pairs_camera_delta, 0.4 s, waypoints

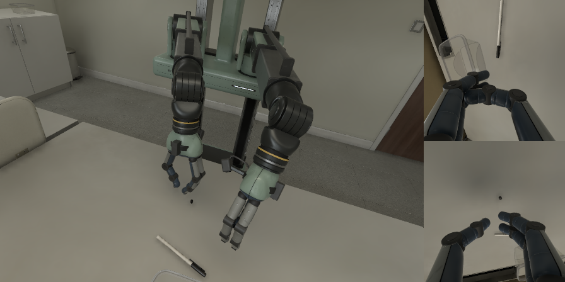R -76 110 576, -10 91 39, 91 25 -33, 14, tips 0 -16 145, 12 15 146, -12 15 146. L 45 182 438, -38 91 15, 44 3 90, 0, tips 0 -27 106, 12 -16 147, -12 -16 147. Camera 502, 13 -82 -56

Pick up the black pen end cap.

R: position x=+10 y=+22 z=+2 rotation rx=-0.9 ry=+0.8 rz=-0.1 grip=+3 thumb thumb_x=+0 thumb_y=-2 thumb_z=+1 index index_x=+0 index_y=+2 index_z=+1 middle middle_x=+0 middle_y=+2 middle_z=+1 | L: position x=+0 y=+1 z=+0 rotation rx=-0.2 ry=+0.3 rz=+0.2 thumb thumb_x=+0 thumb_y=-1 thumb_z=-1 index index_x=+0 index_y=+2 index_z=+0 middle middle_x=+0 middle_y=+2 middle_z=+0
